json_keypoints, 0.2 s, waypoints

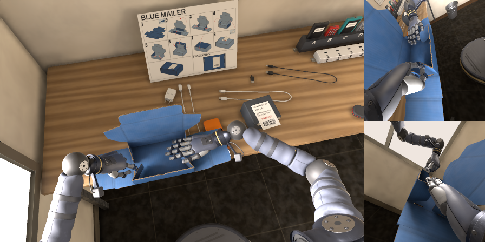R 472 -46 807, -7 50 -86, 21 85 48, 29, tips 50 105 75, 27 143 97, 4 154 102, -17 145 98, -40 123 85. L 498 222 859, -9 11 -99, -21 97 13, 0, tips 33 -78 94, 29 -109 122, 5 -40 64, -10 -38 59, -22 -37 55. Base. Camera 189 93 1777, 42 -16 -89, -37 -93 -1
{"right": {"points": [480.5, -105.8, 910.3, 466.9, -66.6, 795.1, 477.2, -25.0, 818.4], "thumb": [50.0, 104.7, 75.3], "index": [26.7, 143.3, 96.6], "middle": [4.3, 153.7, 102.1], "ring": [-17.4, 144.7, 97.7], "little": [-40.3, 123.2, 85.0]}, "left": {"points": [508.0, 208.7, 978.1, 495.4, 231.8, 860.6, 499.6, 212.4, 858.0], "thumb": [32.6, -77.8, 94.2], "index": [28.5, -108.5, 121.7], "middle": [5.1, -40.1, 64.1], "ring": [-9.8, -37.8, 58.8], "little": [-21.8, -37.2, 54.5]}, "base": [0.0, 0.0, 0.000]}

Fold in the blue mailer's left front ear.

{"right": {"points": [482.4, -107.6, 897.7, 463.6, -69.2, 782.9, 474.9, -27.3, 805.5], "thumb": [51.0, 103.8, 76.4], "index": [26.8, 143.3, 96.5], "middle": [4.4, 152.9, 102.8], "ring": [-17.5, 144.6, 97.8], "little": [-40.3, 117.9, 90.2]}, "left": {"points": [484.6, 191.5, 979.6, 475.6, 212.0, 861.3, 480.2, 191.7, 859.3], "thumb": [32.6, -77.7, 94.2], "index": [28.8, -110.9, 120.3], "middle": [5.2, -39.5, 64.5], "ring": [-9.8, -38.2, 58.3], "little": [-21.5, -36.9, 55.5]}, "base": [-0.2, 0.0, 0.001]}
